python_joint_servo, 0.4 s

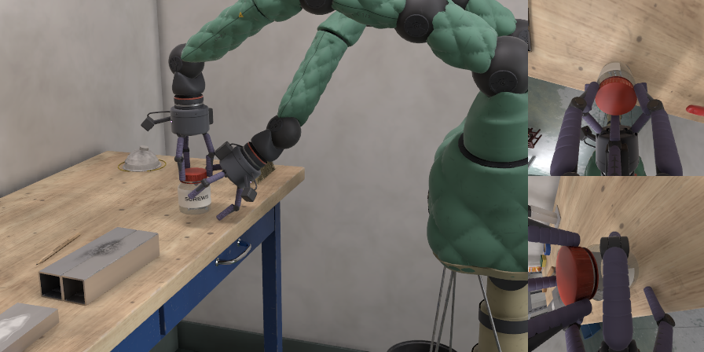R joints -29 61 31 66 42 -28 -17, 664 207 53, 72 27 -63, 0 -92 -39, 102. L joints 2 54 7 62 -24 58 -123, 677 211 120, -1 0 -100, 73 -69 0, 59. Torso joints 358. Camera -55 1645 580, 35 -89 -28, -93 -36 -2
right.servo_j([-0.500, 1.062, 0.540, 1.149, 0.739, -0.486, -0.290])
right.gripper.move(0.102)
left.servo_j([0.043, 0.945, 0.123, 1.082, -0.412, 1.020, -2.146])
left.gripper.move(0.059)
torso.move(0.358)

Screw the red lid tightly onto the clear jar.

right.servo_j([-0.531, 0.891, 0.646, 1.310, 0.682, -0.566, -0.188])
left.servo_j([0.054, 0.975, 0.134, 1.071, -0.423, 0.987, -2.139])
left.gripper.move(0.050)
